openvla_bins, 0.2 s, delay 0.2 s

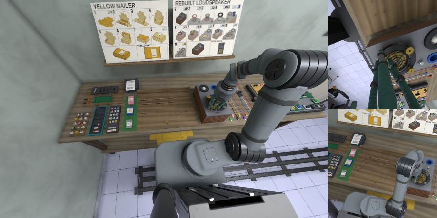R 335 -16 745, 0 53 85, -50 -73 46, 34. Base. Camera 1615, 0 -53 -85

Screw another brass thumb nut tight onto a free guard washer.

128 128 128 128 172 200 31 128 128 128
